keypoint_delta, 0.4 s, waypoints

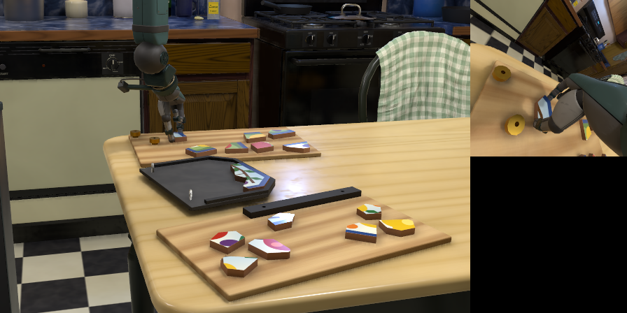R -139 426 1574, 15 99 -4, 27 0 96, 30, tips 16 15 124, 15 76 126, 6 44 63. Base. Camera 1198, 1 29 96, 100 -2 0

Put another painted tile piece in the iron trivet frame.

R467508492579482529548482502t500514498i501486498m500500500 B500500500
